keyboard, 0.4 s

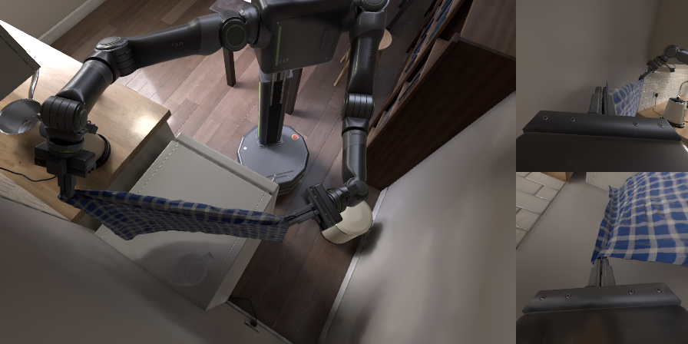R -470 642 225, -30 77 -56, 95 23 -20, 2. L 89 651 155, -88 -21 -43, -44 -1 90, 2. Camera 1103, 1 92 40, 100 -1 0

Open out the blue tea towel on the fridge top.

R> x2 L> x2
